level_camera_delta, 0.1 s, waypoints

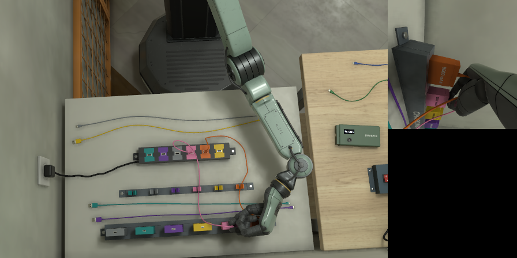R 125 1311 -30, -92 33 -21, 12 -27 -95, 0, tips 17 48 147, 22 67 149, 8 54 76, -14 48 104. Base. Camera 2269, 0 98 20, 100 0 0

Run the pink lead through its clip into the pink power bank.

R498505501501500500500t506508498i501490497m500500501r500500499 B501500500
